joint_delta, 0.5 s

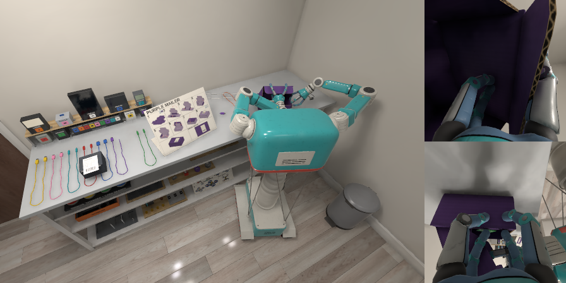R joints 81 76 -72 108 -57 55 85, 472 -194 74, 5 62 -78, -71 57 41, 34, tips 0 -23 123, 25 0 123, 0 24 123, -23 0 123. L joints 96 11 -94 101 -13 -113 -28, 508 -60 159, 97 -2 25, -16 71 68, 78, tips 0 82 119, 11 0 123, 0 -10 123, -76 0 118. Torso joints 296. Base. Camera -757 461 973, 68 -3 -73, -4 -100 0

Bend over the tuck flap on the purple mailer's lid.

R498496492501487498502485t500500500i501500500m500491499r500500500 L499502501495503509500484t500487506i500500500m500500500r501500499 B500500500
